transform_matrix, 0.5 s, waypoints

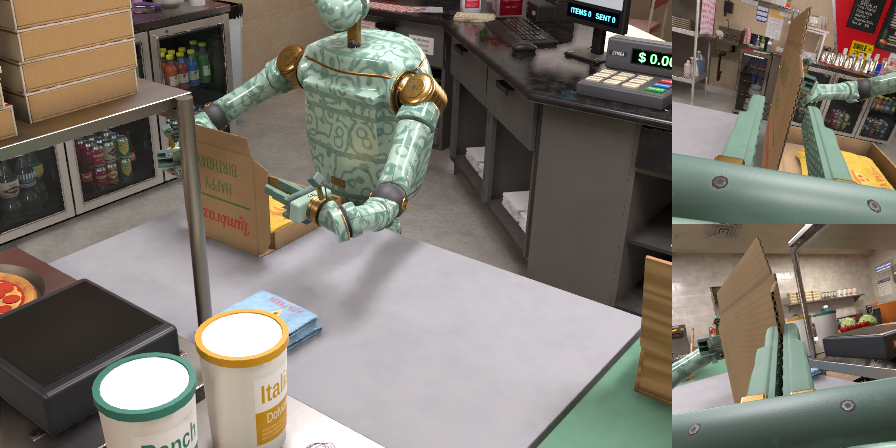R 588 -141 1057, 44 78 44, 87 -50 1, 2. L 583 223 1067, 7 -99 14, -100 -7 1, 33. Base. Camera 1730 1556 1810, -64 -64 -43, -70 71 -1
right matrix: -0.225 0.867 0.445 0.588 -0.373 -0.498 0.783 -0.141 0.900 0.010 0.435 1.057; gripper: 0.002
left matrix: -0.003 -0.997 0.074 0.583 0.136 -0.073 -0.988 0.223 0.991 0.008 0.136 1.067; gripper: 0.033
base: 0.000 0.000 0.000

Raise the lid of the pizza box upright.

right matrix: -0.223 0.868 0.443 0.587 -0.357 -0.496 0.792 -0.141 0.907 0.018 0.421 1.057; gripper: 0.001
left matrix: -0.011 -0.996 0.091 0.572 0.130 -0.091 -0.987 0.199 0.991 0.001 0.131 1.065; gripper: 0.026
